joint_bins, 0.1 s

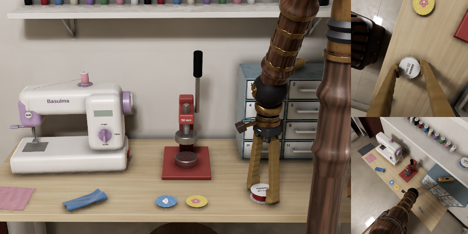R joints -10 26 124 0 30 -110, 672 112 25, 0 0 -100, 87 49 0, 69. Camera -528 343 771, 92 2 -39, 2 -100 -1

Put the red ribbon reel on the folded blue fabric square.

126 125 126 128 133 129 119
